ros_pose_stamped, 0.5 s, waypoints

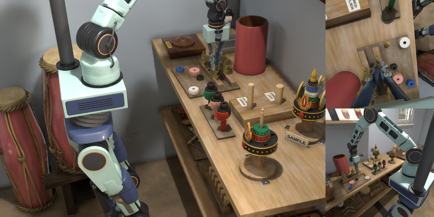R 528 209 94, 0 0 -100, -100 -5 0, 7. Base. Camera -64 -1462 1045, 17 82 -55, 97 -23 -4
pose: {position: {x: 0.5281, y: 0.2086, z: 0.0944}, orientation: {x: -0.724, y: 0.690, z: 0.000, w: 0.003}}
gripper: {position: 0.0072}
base: {forward: 0.0000, left: 0.0000, turn_left: 0.000}

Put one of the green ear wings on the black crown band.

pose: {position: {x: 0.5283, y: 0.2081, z: 0.1099}, orientation: {x: -0.724, y: 0.690, z: -0.001, w: 0.003}}
gripper: {position: 0.0000}
base: {forward: -0.0001, left: 0.0000, turn_left: 0.000}
